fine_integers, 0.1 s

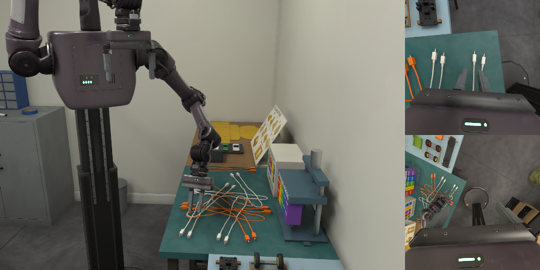R 443 36 591, 0 0 -100, 0 -100 0, 110. L 377 265 84, 32 -28 -90, -67 -74 0, 24. Base. Camera 1366 -211 706, -85 44 -29, 45 89 0
44286,3605,59112,31393,0,-28,11000,37686,26522,8388,27292,-10447,6197,2423,0,0,0

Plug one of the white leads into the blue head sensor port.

44260,3611,59123,31406,-1,-17,11000,38920,24833,6971,26681,-11036,6704,2423,3,-12,0
